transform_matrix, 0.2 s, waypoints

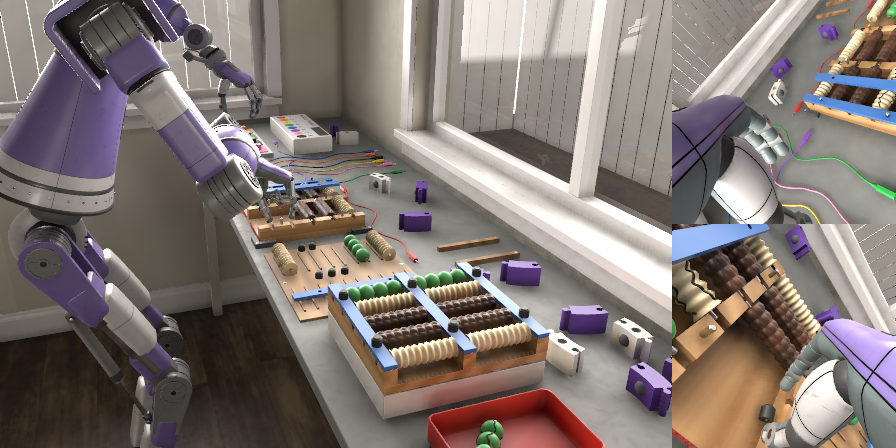R 357 -36 47, 1 -34 -94, 100 4 0, 22, tips 15 21 125, 15 73 126, 6 43 74, -10 40 66. L 350 358 196, 0 0 -100, -86 51 0, 61, tips 15 -9 124, 21 -85 125, 4 -85 125, -12 -85 122. Base. Camera 31 -1388 611, 30 87 -39, 95 -33 -1
right matrix: -0.039 0.999 0.015 0.357 0.939 0.042 -0.342 -0.036 -0.342 0.000 -0.940 0.047; gripper: 0.022; thumb: 0.015 0.021 0.125; index: 0.015 0.073 0.126; middle: 0.006 0.043 0.074; ring: -0.010 0.040 0.066
left matrix: -0.506 -0.862 0.004 0.350 -0.862 0.506 0.001 0.358 -0.002 -0.003 -1.000 0.196; gripper: 0.061; thumb: 0.015 -0.009 0.124; index: 0.021 -0.085 0.125; middle: 0.004 -0.085 0.125; ring: -0.012 -0.085 0.122
base: 0.000 0.000 0.000

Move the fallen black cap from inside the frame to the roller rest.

right matrix: -0.034 0.999 0.020 0.358 0.942 0.039 -0.332 -0.039 -0.333 0.007 -0.943 0.038; gripper: 0.012; thumb: 0.015 0.027 0.125; index: 0.015 0.066 0.126
left ring: -0.012 -0.084 0.122
